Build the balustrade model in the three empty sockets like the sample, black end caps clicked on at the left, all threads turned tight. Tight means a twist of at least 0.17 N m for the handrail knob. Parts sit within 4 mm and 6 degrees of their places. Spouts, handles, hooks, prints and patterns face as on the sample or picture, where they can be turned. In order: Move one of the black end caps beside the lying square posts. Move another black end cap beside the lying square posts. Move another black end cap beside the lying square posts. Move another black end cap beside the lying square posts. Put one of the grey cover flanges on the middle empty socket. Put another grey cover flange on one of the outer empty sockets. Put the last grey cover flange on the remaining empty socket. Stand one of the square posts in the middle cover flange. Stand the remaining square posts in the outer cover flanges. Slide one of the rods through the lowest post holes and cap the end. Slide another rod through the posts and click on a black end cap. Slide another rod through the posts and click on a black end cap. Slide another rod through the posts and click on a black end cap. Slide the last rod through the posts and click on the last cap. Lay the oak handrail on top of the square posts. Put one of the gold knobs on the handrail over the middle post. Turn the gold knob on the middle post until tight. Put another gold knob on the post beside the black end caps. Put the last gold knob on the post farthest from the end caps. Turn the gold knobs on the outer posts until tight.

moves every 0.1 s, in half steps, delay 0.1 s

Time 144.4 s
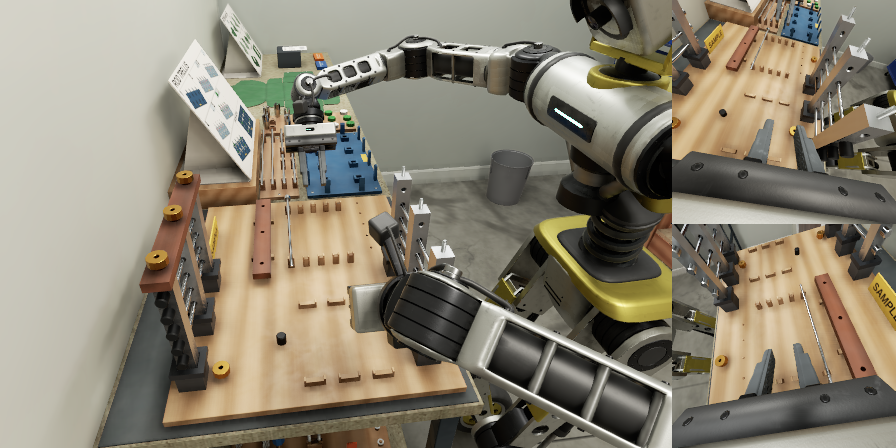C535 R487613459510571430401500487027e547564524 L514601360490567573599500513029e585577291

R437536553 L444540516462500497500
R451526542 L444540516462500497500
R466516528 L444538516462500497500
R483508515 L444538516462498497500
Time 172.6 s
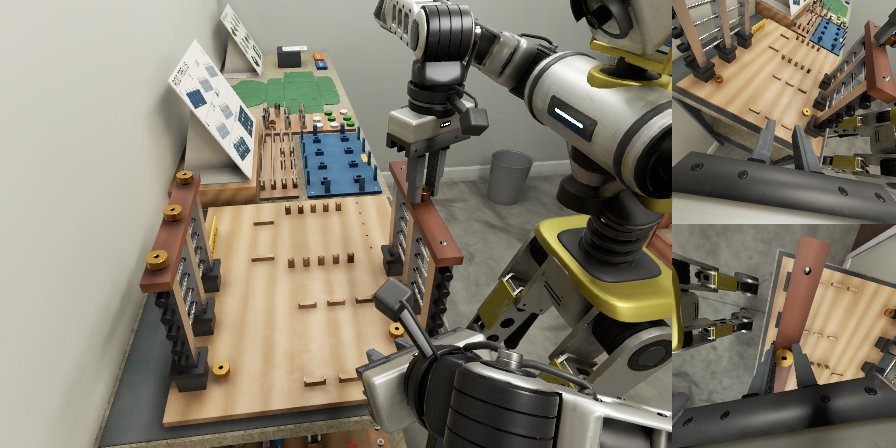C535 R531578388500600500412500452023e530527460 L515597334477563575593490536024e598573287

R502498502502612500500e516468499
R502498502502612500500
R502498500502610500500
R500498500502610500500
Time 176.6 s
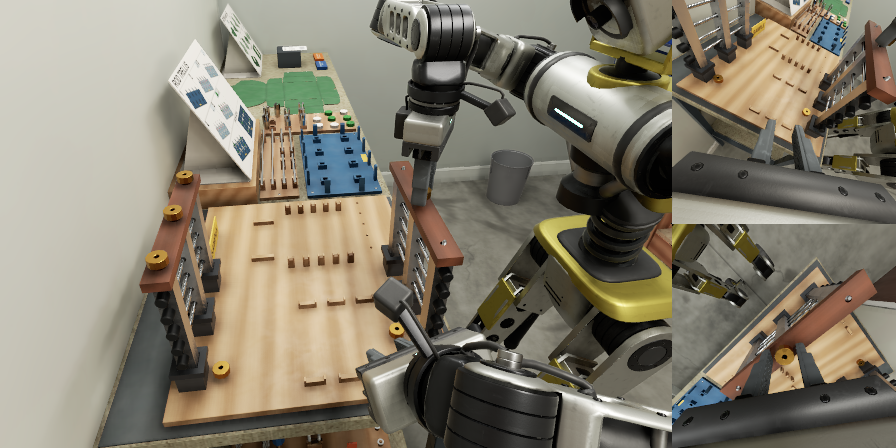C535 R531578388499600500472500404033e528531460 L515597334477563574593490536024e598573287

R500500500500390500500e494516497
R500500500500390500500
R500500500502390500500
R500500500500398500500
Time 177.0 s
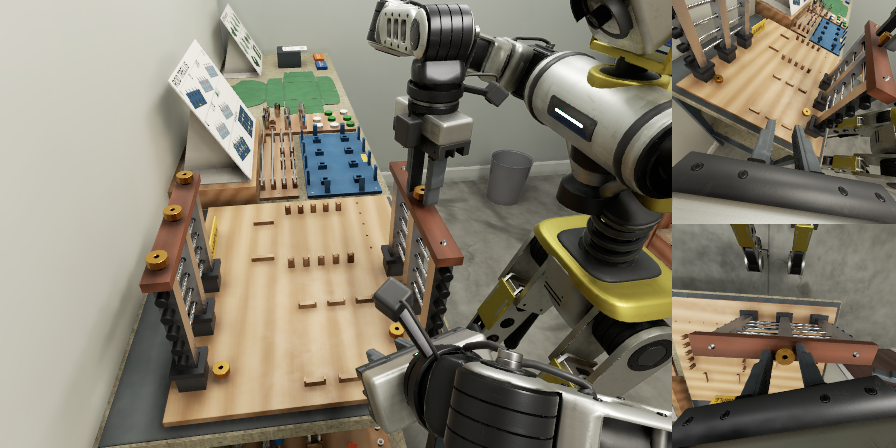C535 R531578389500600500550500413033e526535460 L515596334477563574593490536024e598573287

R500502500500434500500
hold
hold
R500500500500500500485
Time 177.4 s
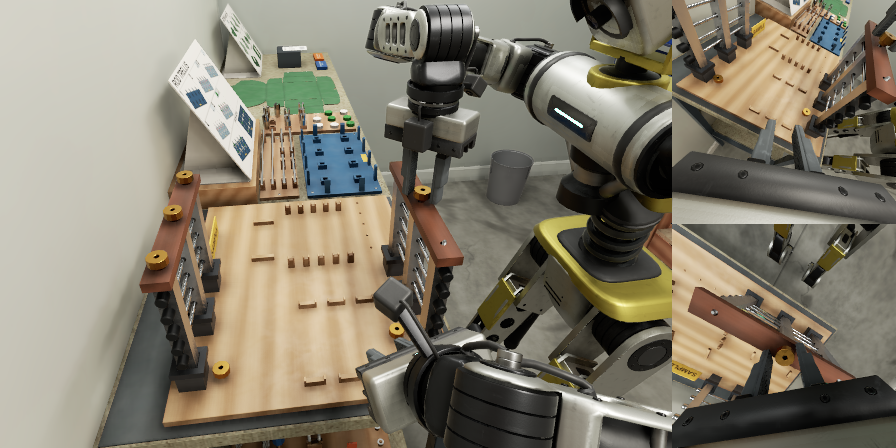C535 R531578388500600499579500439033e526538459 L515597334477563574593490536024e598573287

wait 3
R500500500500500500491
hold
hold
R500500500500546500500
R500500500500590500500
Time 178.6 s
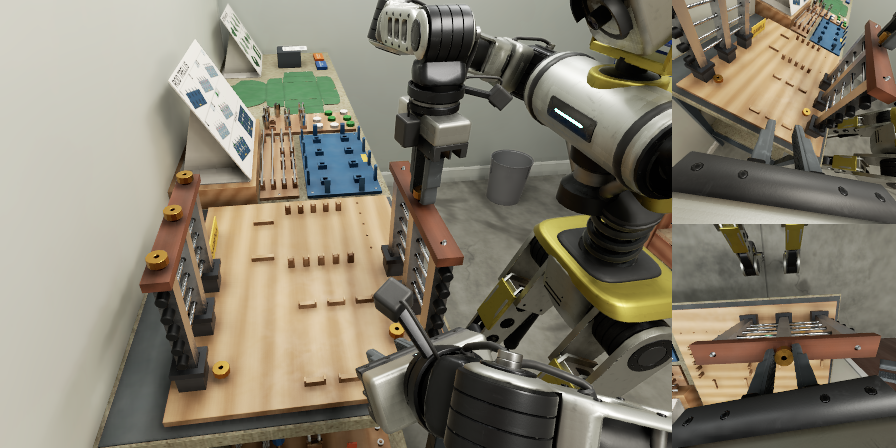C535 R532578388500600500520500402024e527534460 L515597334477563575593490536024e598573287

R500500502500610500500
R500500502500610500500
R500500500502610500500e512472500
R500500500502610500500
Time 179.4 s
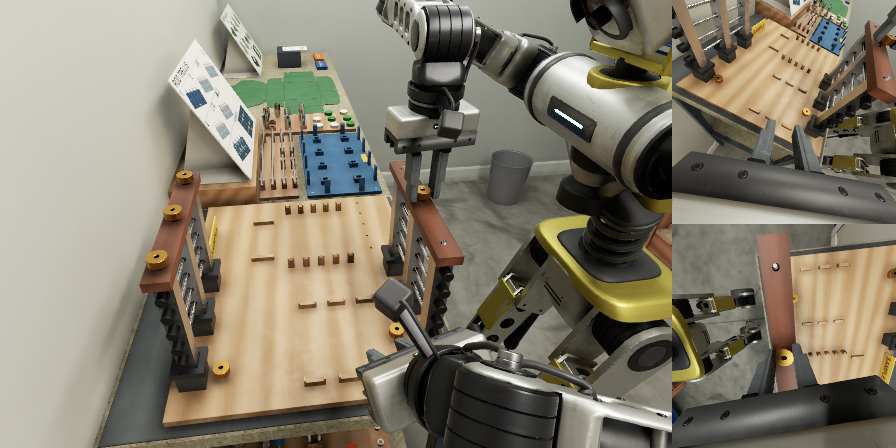C535 R531578388500600500401500484024e531524461 L515597334477563575593490536024e598573287

R500500500502610500500
R500500500502610500500
R500500500500610500500
R500500502500610500500
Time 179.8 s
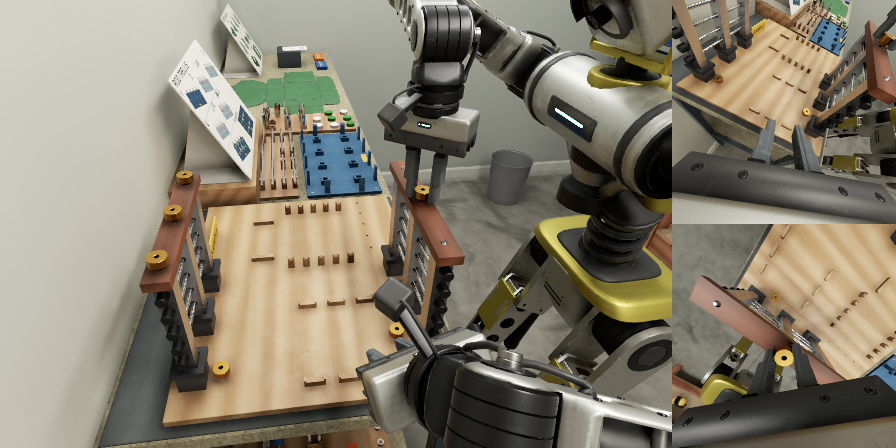C535 R531578388500600500420500560024e534518460 L515597334477563575593490536024e598573287

R500500500502610500500
R500500500502610500500e526466491
R500500500500610500500
R502500502500610500500
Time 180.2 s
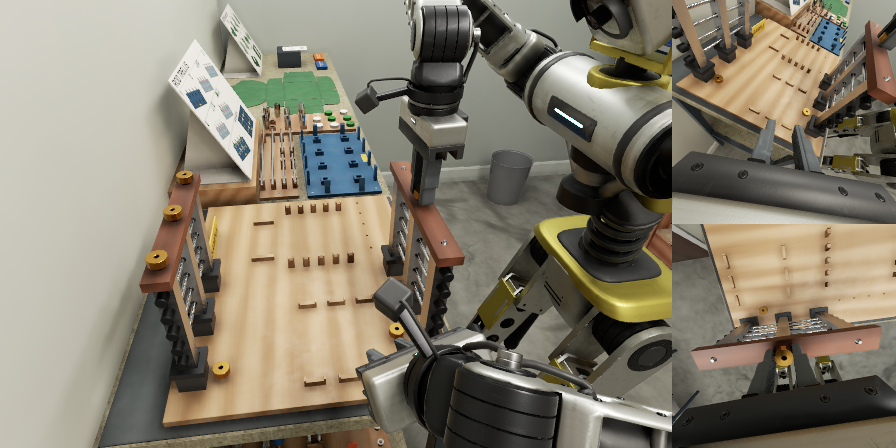C535 R531578388500600500488500599024e539512459 L515597334477563575593490536024e598573287

R502500500500610500500
R500500500502610500500
R500500500500610498500e536468482
R500500500500602500510
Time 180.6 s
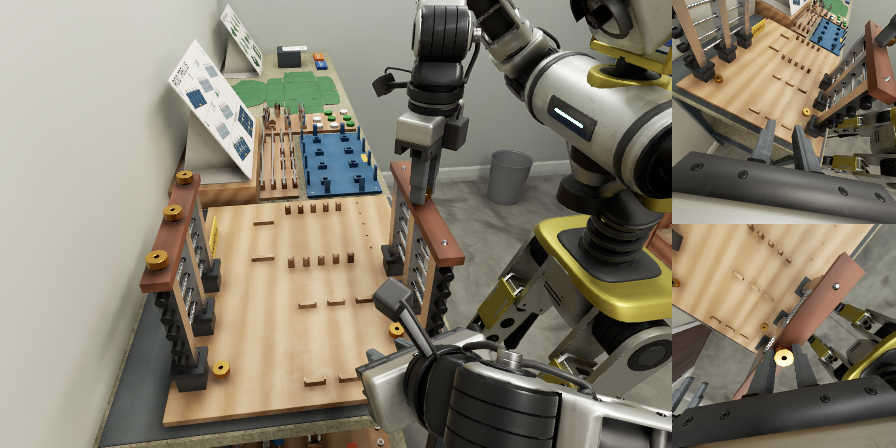C535 R531578388500600500563500577024e544506457 L515597334477563574593490536024e598573287

R500500500500566500500
hold
hold
R500500500500492500500
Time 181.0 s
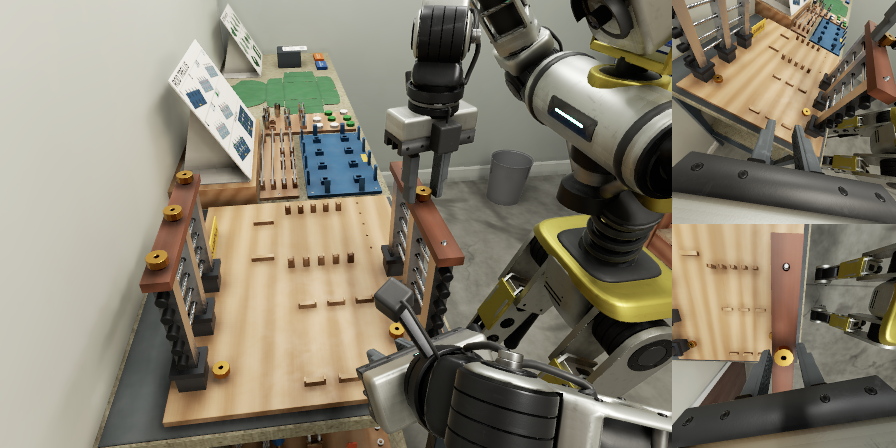C535 R531578388500600499593500538034e550501455 L515597334477563575593490536024e598573287

R502500500500454500500
R500500500500414500500
R500500502500394500500
R500500500500390500500
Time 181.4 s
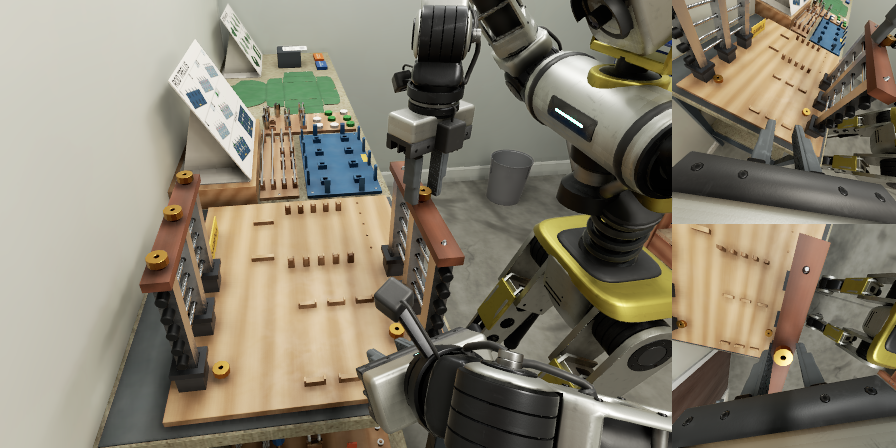C535 R532578388500600500576500565034e546504456 L515596334477563574593490536024e598573287

R500500500500390500500
R498500500500390500500
R500500500500390500500
R500500500500390500500
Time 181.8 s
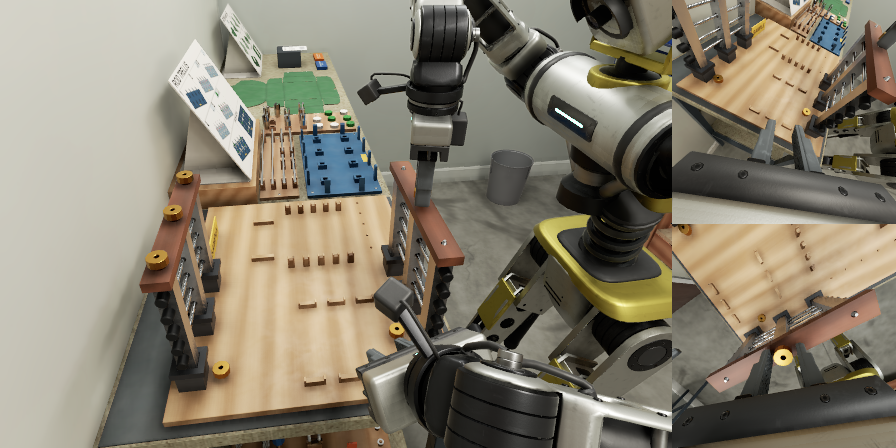C535 R531578388501600500506500600034e539511459 L515597334477563574593490536024e598573287

R500500500500390500500
R500500500500390500500e483524505
R500500500500390500500
R500500500500390500500
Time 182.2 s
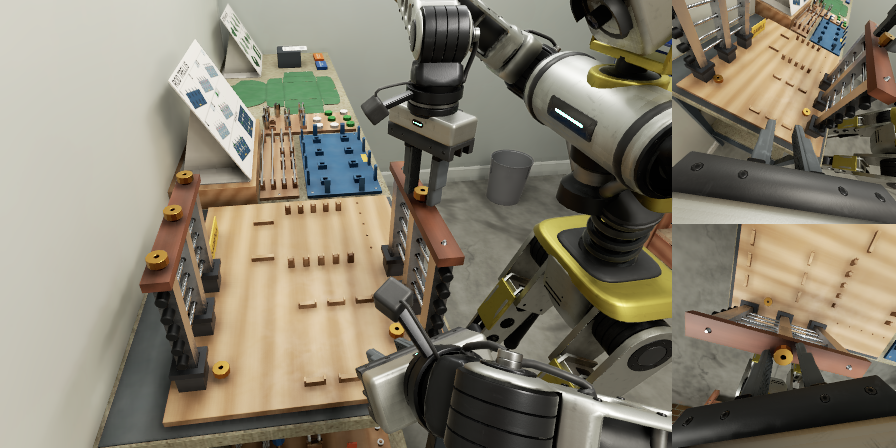C535 R531578388501600500432500573034e535517460 L515596334477563574593490536024e598573287

R500500500500390500500
R500500500498390500500
R500500500500390500500
R500500500500390500500e490522500
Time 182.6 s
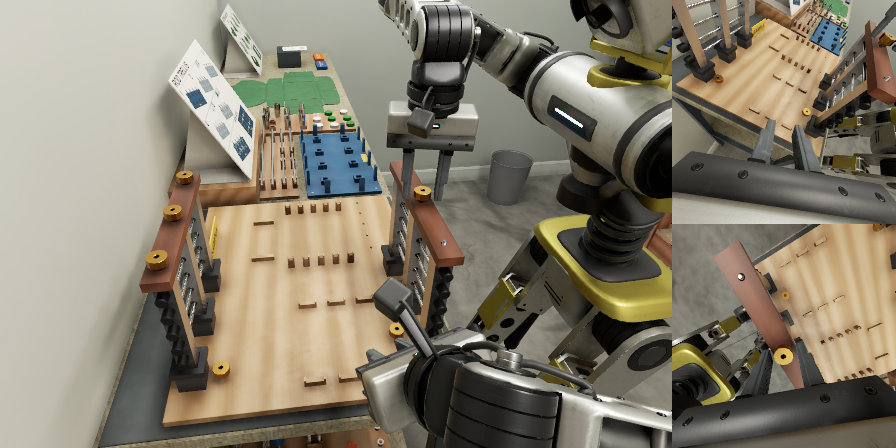C535 R531578388500600500400500502034e531523461 L515597334477563574593490536024e598573287

R500500500500390500500
R500500500500390500500
R500502500500390500500
R500502500500390500500
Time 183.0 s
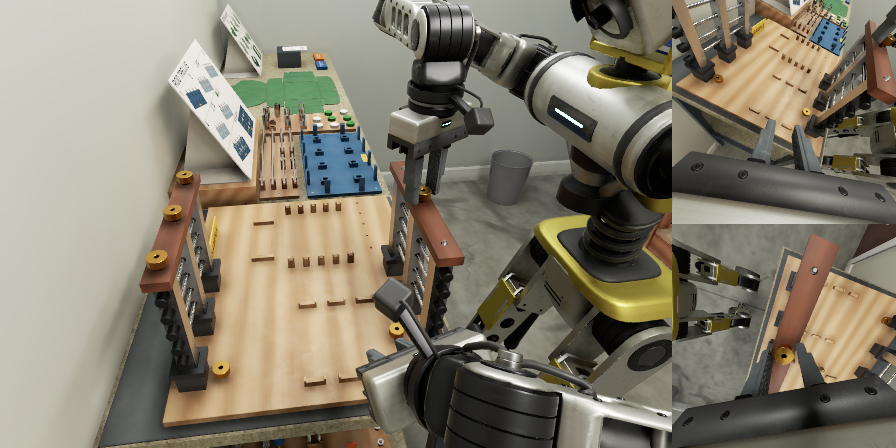C535 R531578389500600500429500429034e529528460 L515597334477563574593490536024e598573287

R500500500500390500500
R500500500500390500500e494516497
R500500500500390500500
R500500500500390500500
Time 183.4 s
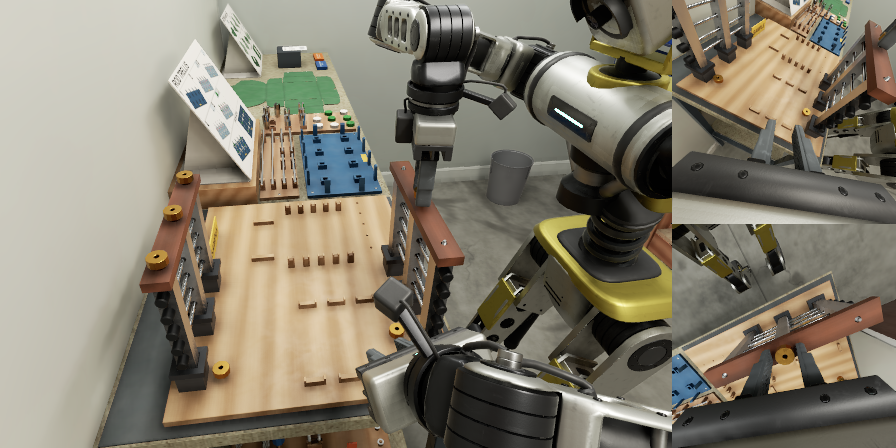C535 R531578389500600500502500400034e527533460 L515597334477563574593490536024e598573287

R502500500500390500500
R500500498500398500500
R500500500502434500500
R500500500
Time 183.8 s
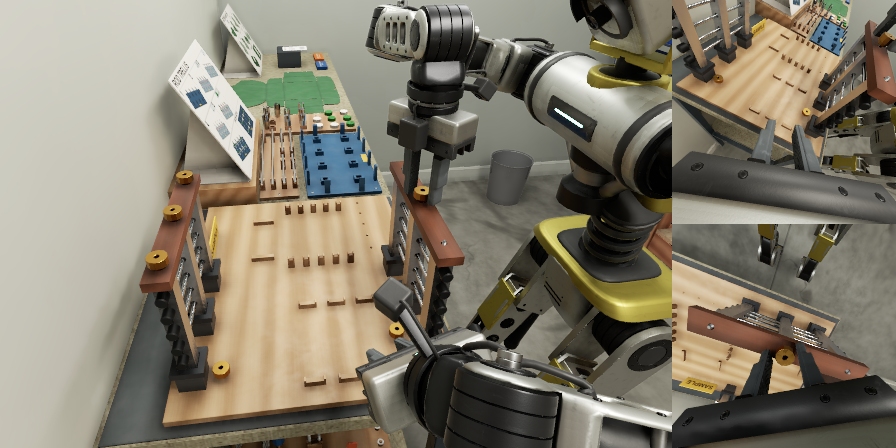C535 R531578388500600499572500431034e526538459 L515597334477563574593490536024e598573287

R500500500500496500500
R500500500500500500484
hold
hold
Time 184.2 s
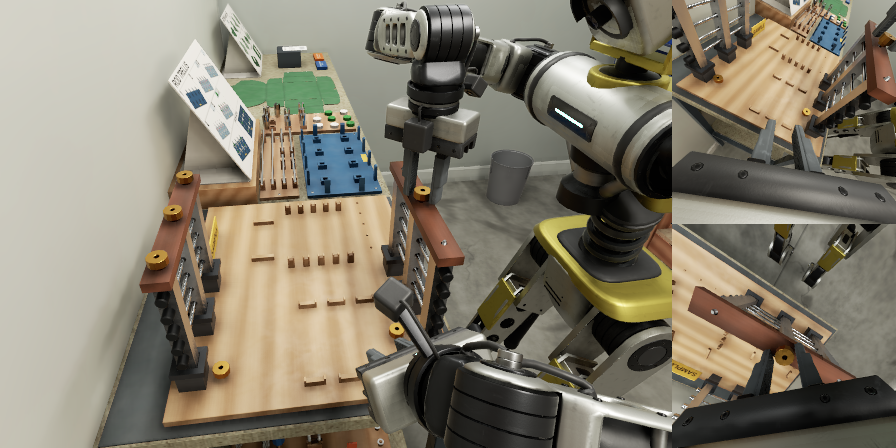C535 R531578388500600500579500439024e526538459 L515597334477563574593490536024e598573287

hold
R500500500500500500492
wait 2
R500500500500546500500
R500502500500590500500
R500502500500608500500e507476505
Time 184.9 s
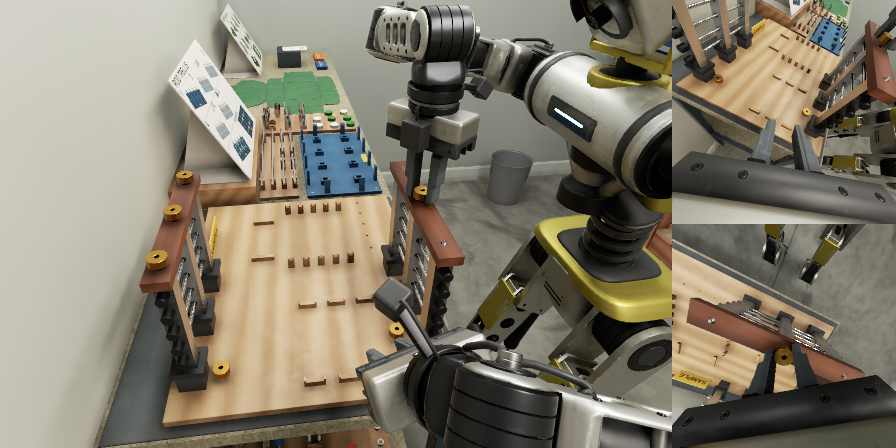C535 R531578388500600500564500423023e526537459 L515597334477563574593490536024e598573287

R500500500500610500500
R500500502500610500500
R500502502500610500500
R500500502500610500500
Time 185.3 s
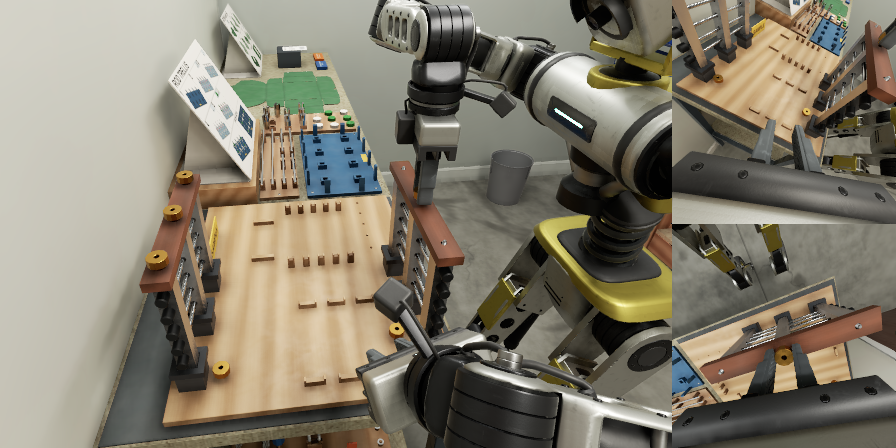C535 R532578388500600500490500400023e527533460 L515597334477563575593490536024e598573287

R500500500502612500500
R498502500502612500500
R500502502502610500500e512472500
R500502502500610500500
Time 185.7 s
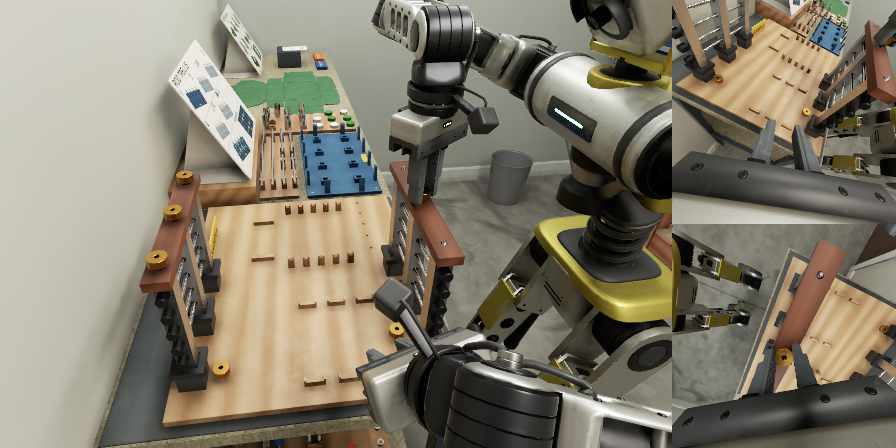C535 R531578388500600500421500439023e529529460 L515596334477563575593490536024e598573287

R500502502500610500500
R500502502502610500500
R500502500502610500500
R500502500502610500500
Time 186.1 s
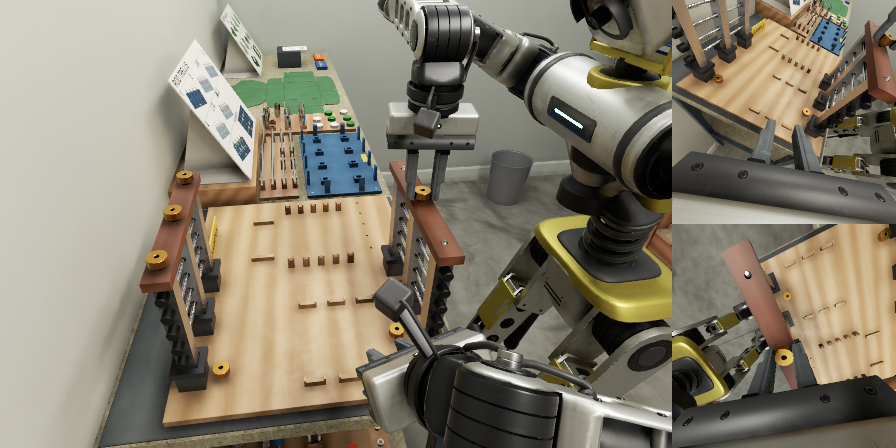C535 R531578388500600500401500514023e531523461 L515597334477563575593490536024e598573287

R500502500500610500500e519468498
R500502502502610500500
R500502500502610500500
R500502500502610500500
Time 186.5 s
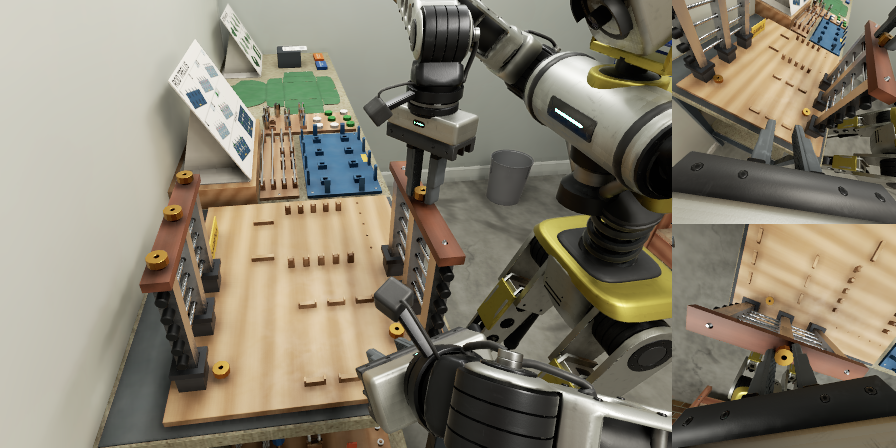C535 R531578388500600500442500581023e535517460 L515596334477563575593490536024e598573287

R500502500502610500500
R500502502500610500500
R502502502500610500500e530464492
R502500500502610500500
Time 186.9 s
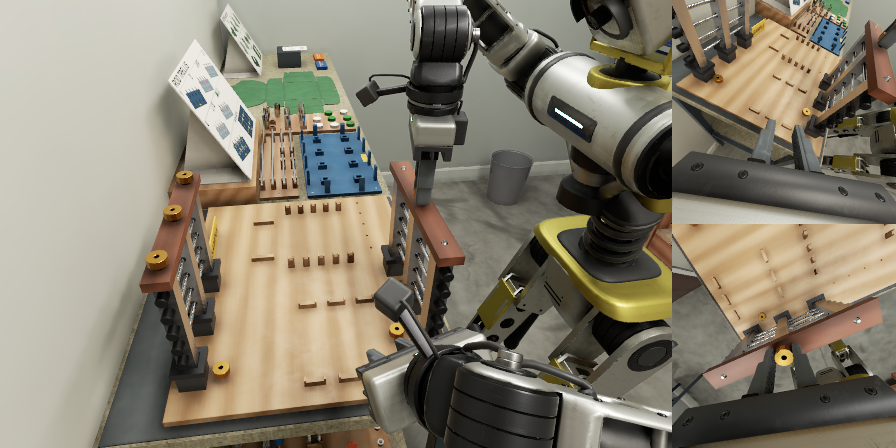C535 R531578388500600499518501598023e539511459 L515597334477563575593490536024e598573287

R500500500502610500500
R500502500500610498500
R500500500500604500510
R500500500502566500500
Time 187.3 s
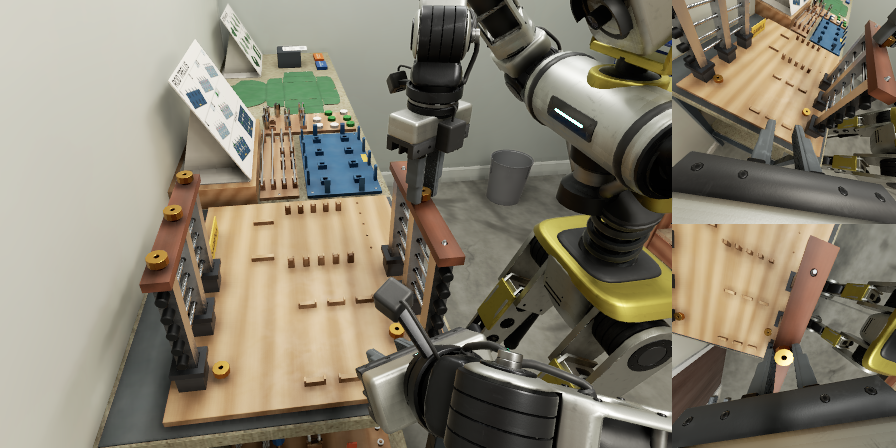C535 R531578388500600499583500555023e546504457 L515597334477563574593490536024e598573287

R500500500
R500500500500504500500
R500500500500492500500
R500500500500454500500
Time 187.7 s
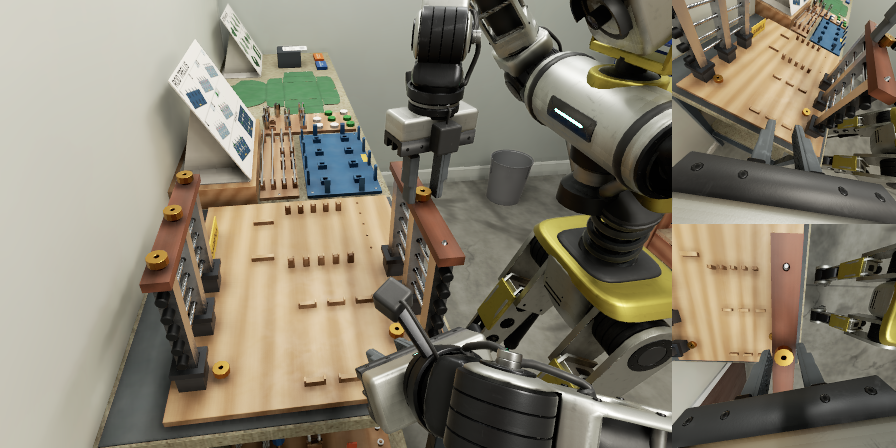C535 R531579388500600500593500538033e549502455 L515597334477563575593490536024e598573287

R500500500500414500500
R500500500500394500500
R500500500500390500500
R500500500500390498500
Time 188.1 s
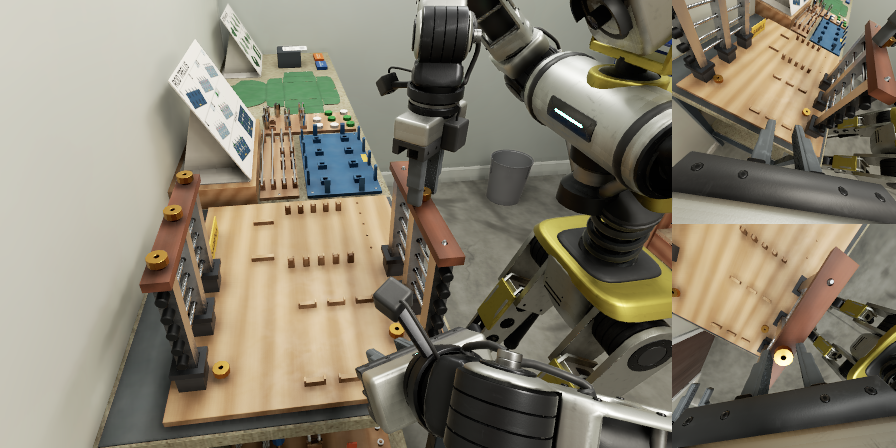C535 R532579388500600500554500584033e544506457 L515596334477563574593490536024e598573287

R500500500500390500500
R498500500500390500500
R500500500500390500500e480526506
R500500500500390500500
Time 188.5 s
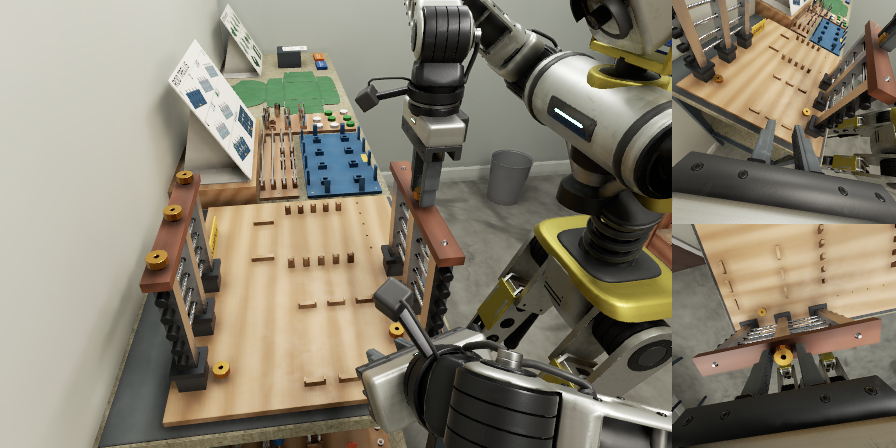C535 R531578388500600500476500597033e538513459 L515596334477563574593490536024e598573287

R500500500500390500500
R500502500500390500500
R500502500500390500500
R500500500500390500500
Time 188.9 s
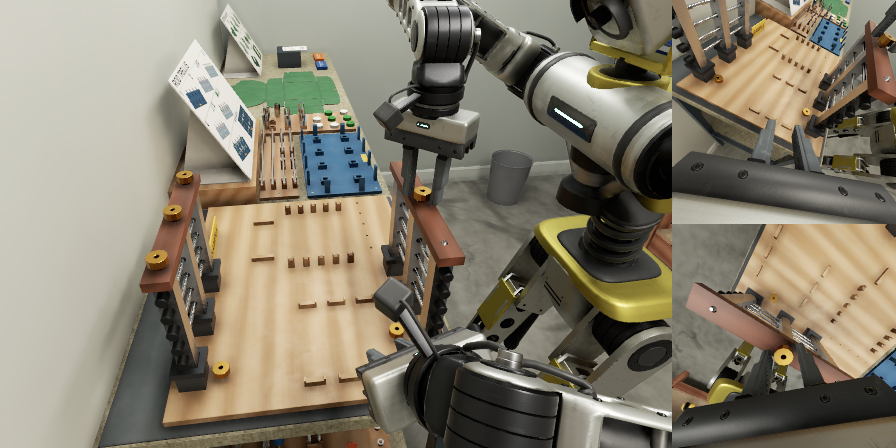C535 R531579388500600500413500550033e533519460 L515597334477563574593490536024e598573287

R500500500500390500500e487522502
R500500500500390500500
R500500500500390500500
R500500500500390500500
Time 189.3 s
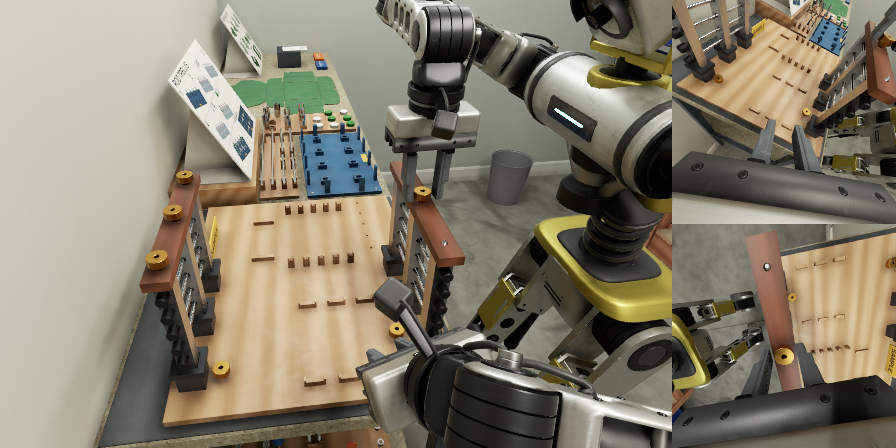C535 R531578388499600500404499472033e530525461 L515596334477563574593490536024e598573287

R500500500500390500500
R500500500500390500500
R500500500500390500500
R500502500502390500500e494516497
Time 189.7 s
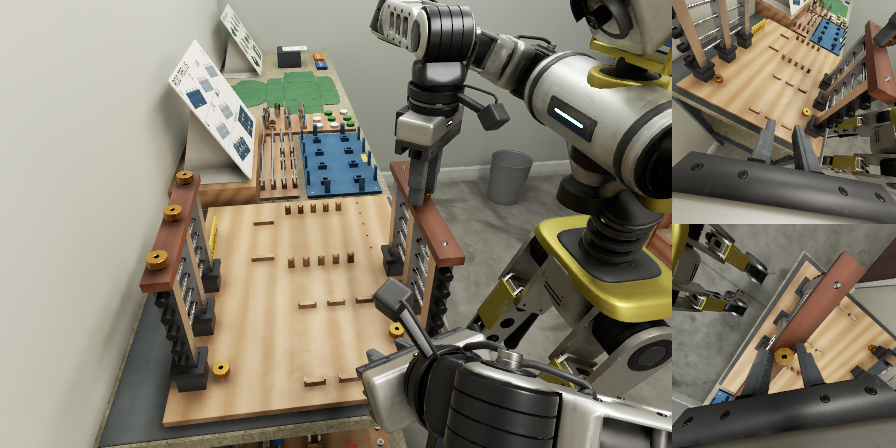C535 R531578388500600500453499412033e528531460 L515597334477563574593490536024e598573287

R500502500502390500500
R500500500500390500500
R500500500500390500500
R500500500500390500500
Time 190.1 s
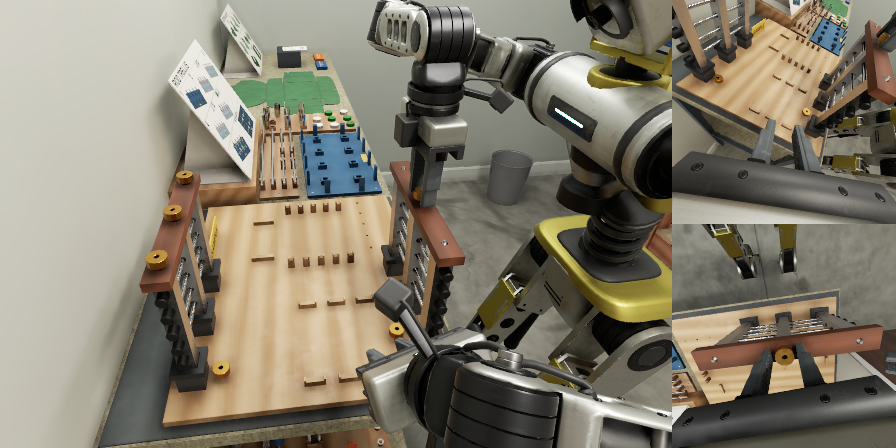C535 R531579389500600500531500405033e526535460 L515597334477563574593490536024e598573287

R500500500500398500500
R500500500500434500500
hold
hold
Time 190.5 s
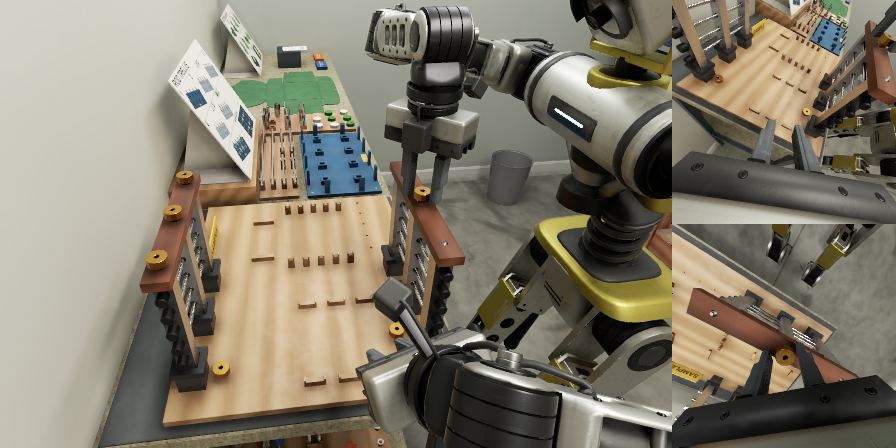C535 R531579389500600499579500439033e525539459 L515597334477563574593490536024e598573287

R500500500500500500484
hold
hold
R500500500
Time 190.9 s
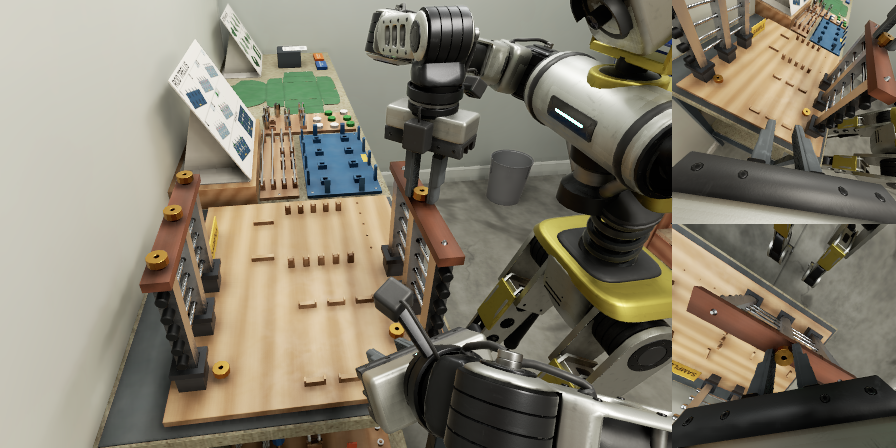C535 R531579388500600499579500439024e525539459 L515597334477563574593490536024e598573287

hold
R500500500500500500492
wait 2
R500500500500546500500
R500500500500590500500e506480501
R500500500500608500500
R500500500500610500500
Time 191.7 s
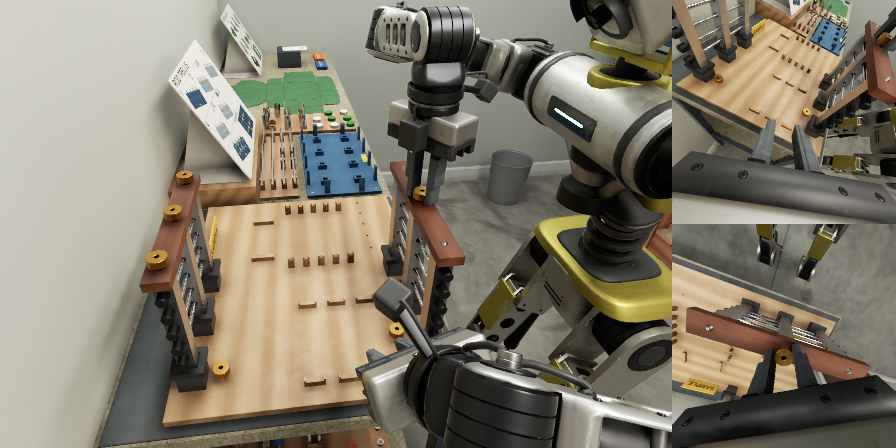C535 R531579388500600500556500417024e526537459 L515597334477563574593490536024e598573287

R500500500500610500500
R500500500500610500500
R500500502500610500500
R500500502500612500500e509472504
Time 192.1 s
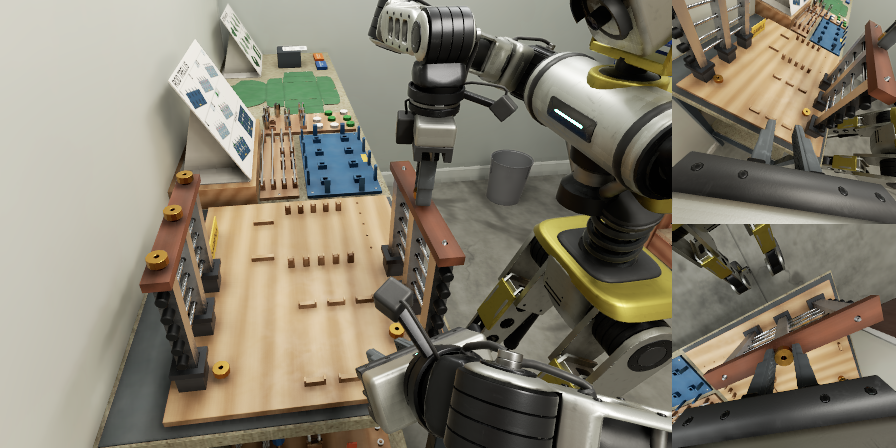C535 R532579388500600500480500402024e527533460 L515596334477563575593490536024e598573287

R500500502500612500500
R500500500500610500500
R500500500500610500500
R500500500502610500500
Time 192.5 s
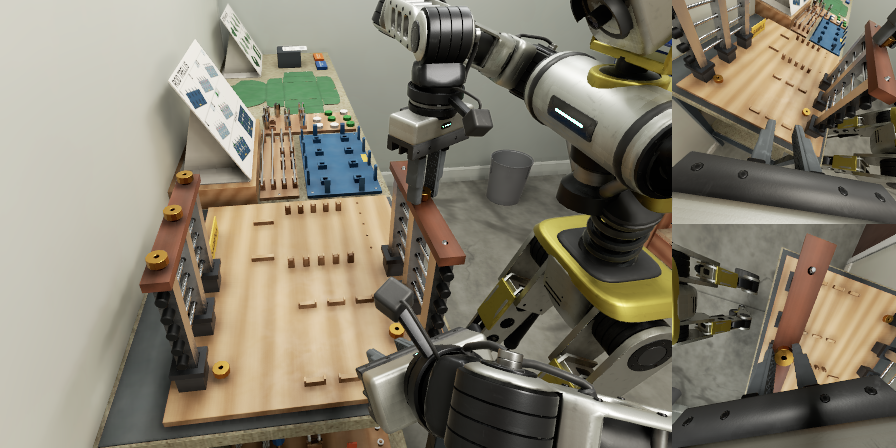C535 R532579388500600500415500447024e529528461 L515597334477563575593490536024e598573287

R500500500502610500500
R500500502500610500500e516470499
R500500502500610500500
R500500500500610500500
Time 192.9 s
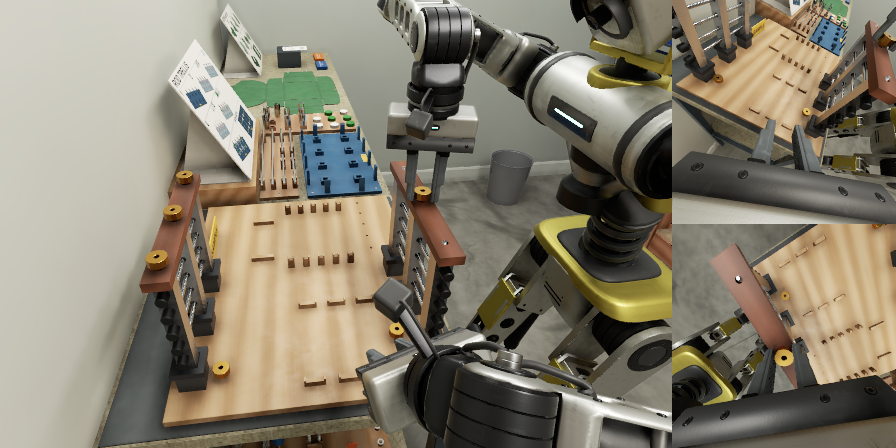C535 R531579388500600500403500524024e532522461 L515597334477563575593490536024e598573287

R500500500502610500500
R500500500502610500500
R500500500502610500500
R500500500502610500500e526464493
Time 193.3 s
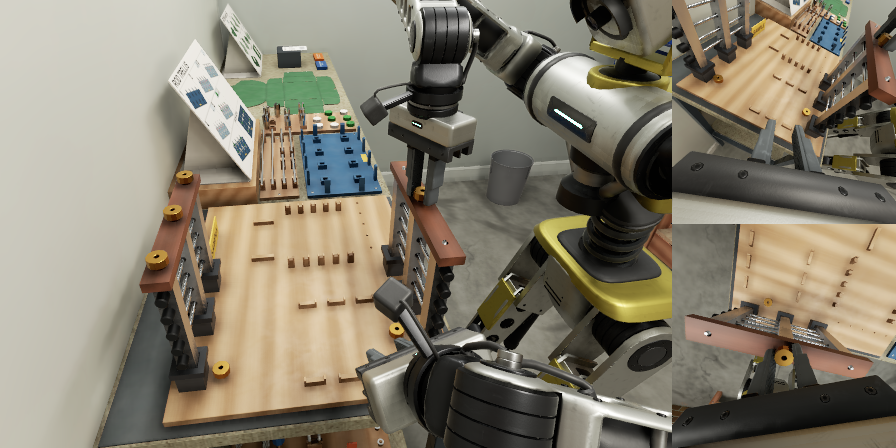C535 R531579388501600500450500587024e535517460 L515597334477563575593490536024e598573287

R500500502502610500500
R502500502500610500500
R502500502502610500500
R500500500502610500500
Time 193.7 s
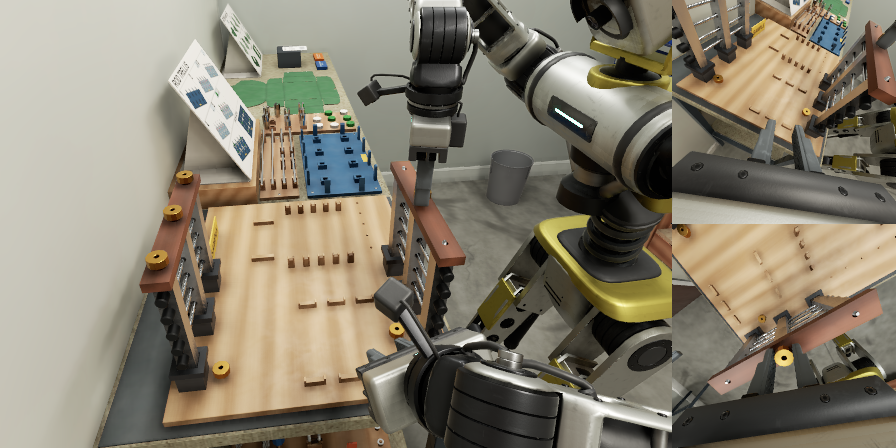C535 R531579388501600499528501596024e540510459 L515597334477563575593490536024e598573287

R500500500502610500500
R500500500502604500510
R500500500502566500500
R500498500500524500500
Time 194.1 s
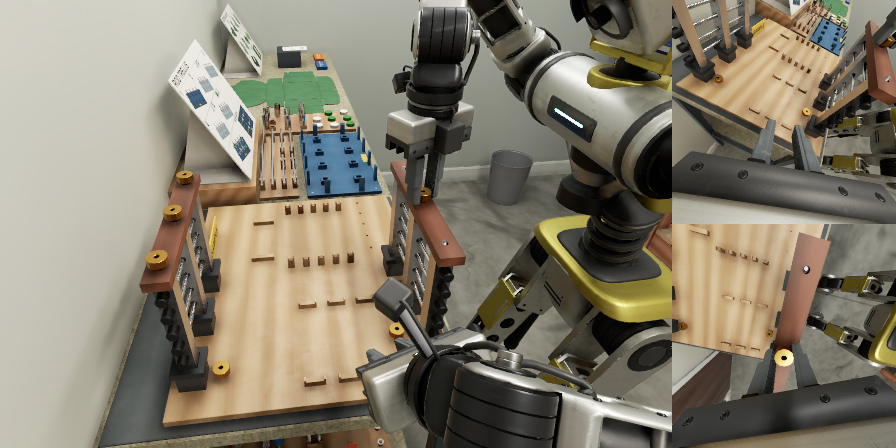C535 R531579388500600500588500548033e547504456 L515597334477563574593490536024e598573287

hold
R500500500500492500500
R500500500500456500500
R500500500500414500500
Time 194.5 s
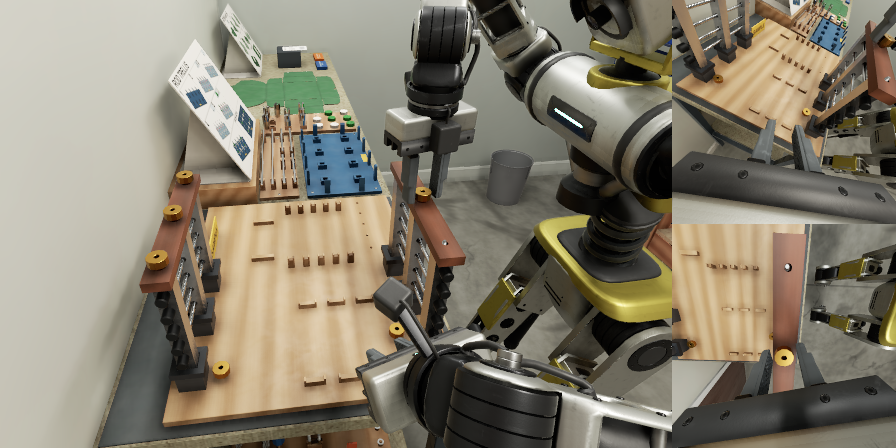C535 R531579388500600500592500540034e547503456 L515597334477563574593490536024e598573287

R500500500500394500500
R500502500500390500500
R500500500500390500500
R500500502500390500500e478526508
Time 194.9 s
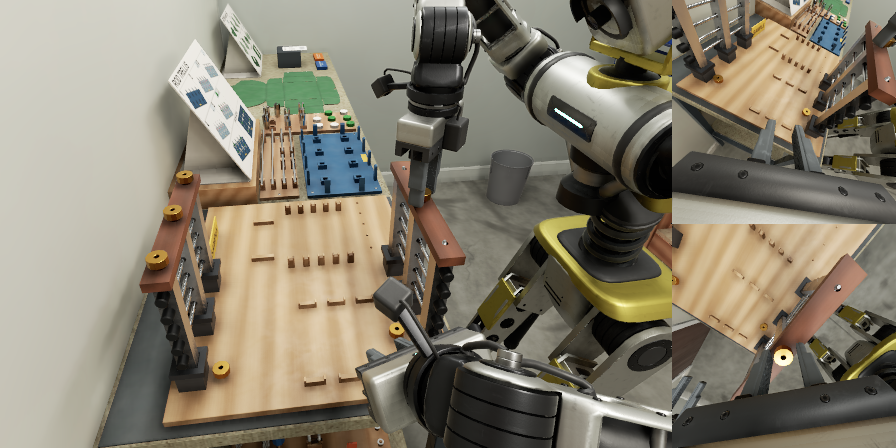C535 R532579388500600500545500589034e541509458 L515597334477563574593490536024e598573287

R500500500500390500500
R500500500500390500500
R500500500500390500500
R500500500500390500500
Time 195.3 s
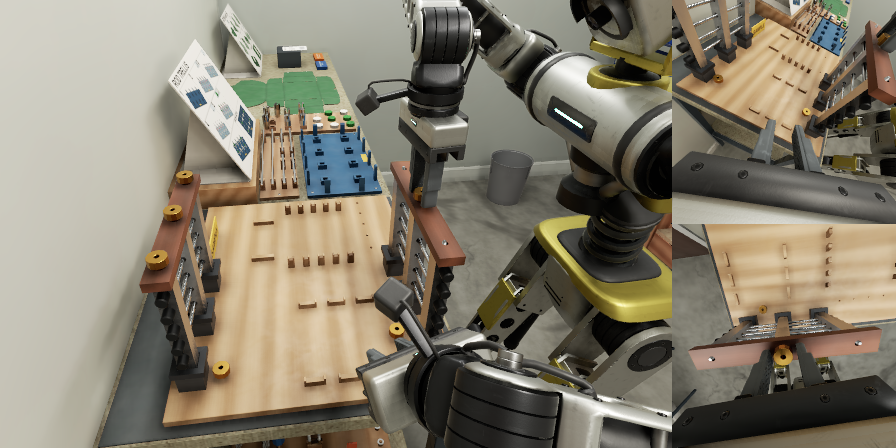C535 R531579388500600500467500594034e536515460 L515597334477563574593490536024e598573287

R500500500500390500500
R500500500500390500500
R500502500500390500500e487522502
R500502500500390500500
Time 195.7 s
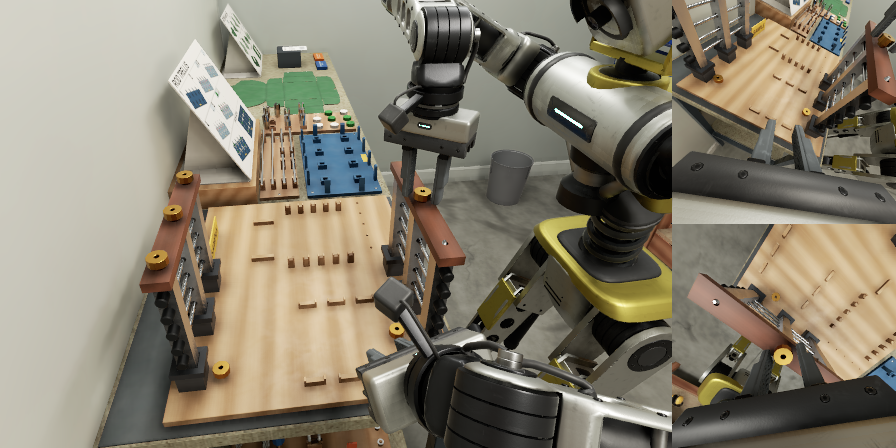C535 R531579388500600500409500541034e532522460 L515597334477563574593490536024e598573287

R500500500500390500500
R500500500500390500500
R500500500500390500500
R500500500500390500500
